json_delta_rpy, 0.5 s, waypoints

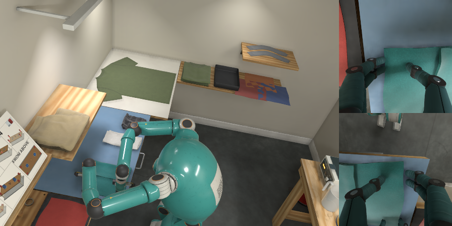R 324 190 818, 8 -3 -100, -30 95 -5, 43, tips 0 -31 145, 12 29 146, -12 30 147. L 508 225 818, 8 -4 -100, 19 -98 5, 43, tips 0 31 145, 12 -30 147, -12 -29 146. Base. Camera -112 1119 2351, 17 -75 -64, -94 -33 13

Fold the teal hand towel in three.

{"right": {"position": {"x": 1.0, "y": -1.2, "z": -2.8}, "rotation": {"roll": -0.3, "pitch": -0.1, "yaw": 0.1}, "grip": 0.26, "thumb": {"thumb_x": 0.0, "thumb_y": 5.0, "thumb_z": 0.0}, "index": {"index_x": 0.0, "index_y": -3.8, "index_z": 1.1}, "middle": {"middle_x": 0.0, "middle_y": -5.0, "middle_z": 0.0}}, "left": {"position": {"x": 0.0, "y": -1.0, "z": -3.0}, "rotation": {"roll": -0.1, "pitch": -0.1, "yaw": 0.0}, "grip": 0.26, "thumb": {"thumb_x": 0.0, "thumb_y": -5.0, "thumb_z": 0.0}, "index": {"index_x": 0.0, "index_y": 5.0, "index_z": 0.0}, "middle": {"middle_x": 0.0, "middle_y": 4.1, "middle_z": 1.0}}, "base": {"forward": -0.2, "left": 0.1, "turn_left": 0.0}}
